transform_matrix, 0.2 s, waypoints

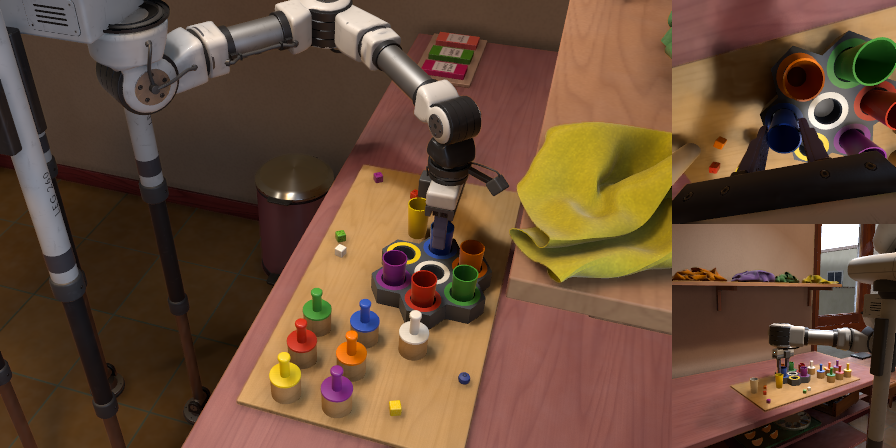R 753 57 76, 0 0 -100, 0 -100 0, 40. Base. Camera 895 -938 888, -25 74 -62, 95 32 0
matrix: 1.000 0.001 0.001 0.753 0.001 -1.000 0.001 0.057 0.001 -0.001 -1.000 0.076; gripper: 0.040
base: 0.000 0.000 0.000

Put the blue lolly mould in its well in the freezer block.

matrix: 1.000 0.001 0.002 0.753 0.001 -1.000 0.002 0.058 0.002 -0.002 -1.000 0.073; gripper: 0.054
